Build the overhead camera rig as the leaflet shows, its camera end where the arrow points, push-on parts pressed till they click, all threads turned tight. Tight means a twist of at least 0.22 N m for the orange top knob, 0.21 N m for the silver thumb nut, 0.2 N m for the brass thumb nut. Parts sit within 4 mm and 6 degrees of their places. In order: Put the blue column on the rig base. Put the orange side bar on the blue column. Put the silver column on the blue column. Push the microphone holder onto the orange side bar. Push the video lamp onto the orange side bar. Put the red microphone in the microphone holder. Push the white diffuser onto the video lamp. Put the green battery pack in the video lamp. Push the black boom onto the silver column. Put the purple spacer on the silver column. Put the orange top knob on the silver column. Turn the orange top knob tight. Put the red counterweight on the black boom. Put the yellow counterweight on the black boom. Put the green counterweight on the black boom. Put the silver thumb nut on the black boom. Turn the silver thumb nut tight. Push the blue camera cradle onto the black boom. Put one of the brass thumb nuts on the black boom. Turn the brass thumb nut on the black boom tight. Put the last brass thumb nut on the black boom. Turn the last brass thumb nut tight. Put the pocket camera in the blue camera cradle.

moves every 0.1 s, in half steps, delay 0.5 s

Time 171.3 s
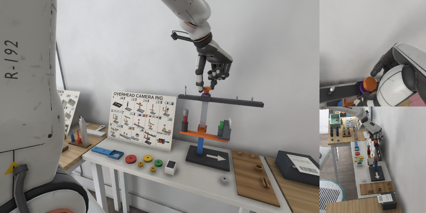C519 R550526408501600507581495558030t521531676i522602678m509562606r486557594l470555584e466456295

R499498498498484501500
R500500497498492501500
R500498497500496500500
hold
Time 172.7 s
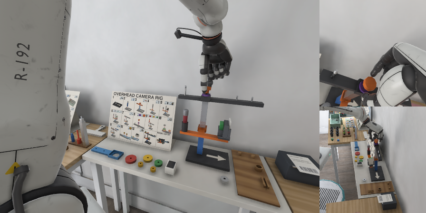C519 R550526409500600500556500583030t521531676i522602678m509562606r486557594l470555584e470457298

Ri500495500
Rt500504500i500495500
Ri500495500
Rt500503500i500495500
Rt500504500i500495500
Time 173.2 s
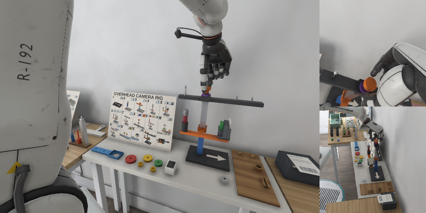C519 R550526409499600499556501583029t521532676i522602678m509562606r486557594l470555584e470457298

Rt500499500i500498500
Rt500504499i500495499m500500499r500500499
Rt500509498i501490497m500500495r500500496l500501497
Rt501514497i502487496l501501496
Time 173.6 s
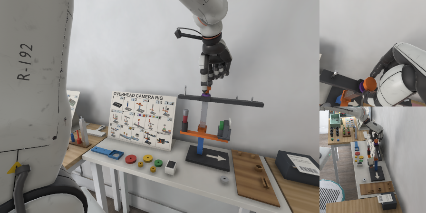C519 R550526409499600500556501583020t521537677i521596678m509562606r486557594l470555584e470457298

Rm500500495r500500496
Rt501514497i502487497m500500495r500500496l501501496
Rr500500496
Rm500500496r500500496l500501497
Rm500500496r500501496l500501497
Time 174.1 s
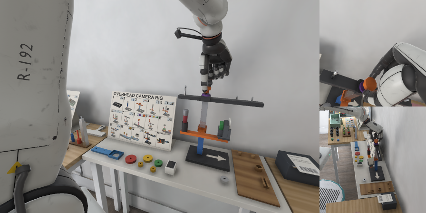C519 R550526409499600500556501583017t521539676i521593678m509562603r486557592l470556583e470457298

hold
Rm500500496r500501496l500501497
Rm500501496r499501497l500501497
hold
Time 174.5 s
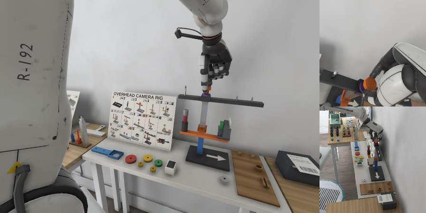C519 R550526409499600499556501583016t521540676i522593678m509562597r486557587l470557578e470457298

Rm500502498r499502498l500501498
hold
hold
Rr500502499
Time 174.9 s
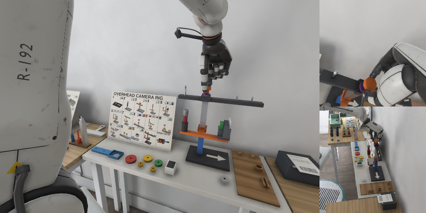C519 R550526409499600499556501583017t521540676i522593678m510562592r486558583l469558574e470457298

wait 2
Rt501507498i501493498m500500502r500499502l500500501
Rt500496500i500504500m500500503r500498503l500499502
Rt497495500i502505500m500499504r500498504l501499503
Rt490498500i509502500m500499504r500499504l501499503
Rt483504500i517496500l501500503
Rt480510500i519491500m500500503r500500502
Rt486511500i513490500r500500502
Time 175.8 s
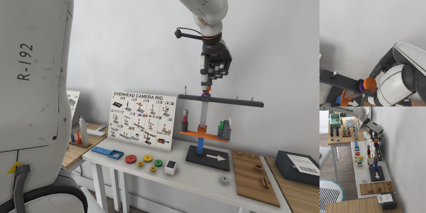C519 R550526409499600499556501583018t521540676i522593678m510564590r486561580l469560572e470457298

Rt497511500i503489499m500500502l500499501
Rt508513499i495487497r500500502
Rt512514499i492486496m500500501l500500501
Rt513509500i493490497
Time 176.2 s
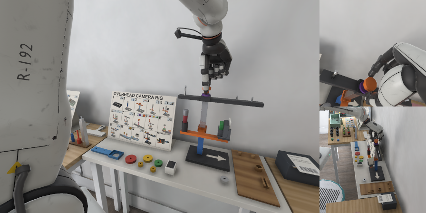C519 R550526409499600499556501583021t512537676i532595678m510563594r486559585l469558576e470457298

Rt513508500i493490497m500500501l501500501
Rt514507499i493491497
Rt514508498i491491496r500499501
Rt516509497i491491496m500500501
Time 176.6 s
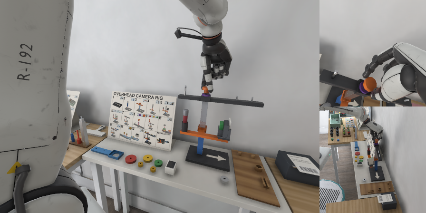C519 R550526409499600499556501583003t500549677i543583678m510563597r486559587l469558578e470457298

Rt516511496i490490495
Rt515513496i491488496
Rt514514496i493487496
Ri495486496
